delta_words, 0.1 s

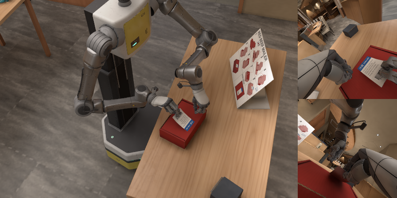R 75 1459 1054, 63 61 -47, 50 -79 -36, 0, tips 17 44 134, 25 56 135, 6 56 134, -11 47 60. L 185 1455 1067, -12 99 7, -56 -13 82, 0, tips 18 -45 133, 26 -55 135, 6 -54 134, -11 -45 65. Base. Camera 1592, -4 78 62, 100 5 0

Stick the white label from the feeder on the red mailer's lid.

R left 7 down 19 away 4 tipaway 0t494510496i499494498m500496498r500499500 L left 25 down 14 near 25 tipaway 0t500497499i499502499m500500500r500500499 B500500500
